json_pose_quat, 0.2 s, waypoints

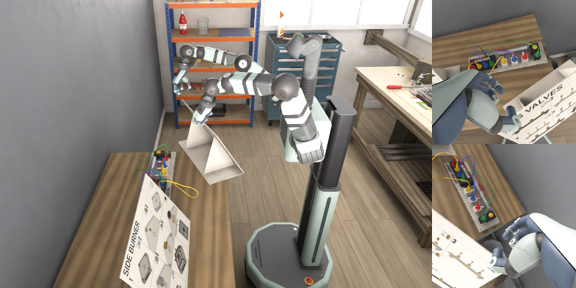R 597 -246 1190, -35 6 -94, 86 41 -30, 11, tips 15 23 91, 15 56 92, 5 37 62, -9 33 55. L 486 18 1179, -25 -55 -79, -79 -36 50, 15, tips 14 -20 90, 14 -60 91, 6 -36 62, -9 -33 55. Base. Camera 422 1215 1839, 1 -84 -55, -100 -1 -1
{"right": {"position": [0.597, -0.246, 1.190], "rotation": [0.165, -0.540, -0.822, 0.072], "gripper": 0.011, "thumb": [0.015, 0.023, 0.091], "index": [0.015, 0.056, 0.092], "middle": [0.005, 0.037, 0.062], "ring": [-0.009, 0.033, 0.055]}, "left": {"position": [0.486, 0.018, 1.179], "rotation": [0.319, 0.825, -0.465, 0.031], "gripper": 0.015, "thumb": [0.014, -0.020, 0.090], "index": [0.014, -0.060, 0.091], "middle": [0.006, -0.036, 0.062], "ring": [-0.009, -0.033, 0.055]}, "base": [0.000, 0.000, 0.000]}

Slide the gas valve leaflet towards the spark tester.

{"right": {"position": [0.598, -0.245, 1.190], "thumb": [0.015, 0.023, 0.090]}, "left": {"position": [0.487, 0.018, 1.179], "gripper": 0.016, "thumb": [0.014, -0.019, 0.090], "ring": [-0.009, -0.034, 0.055]}, "base": [0.000, -0.001, 0.007]}
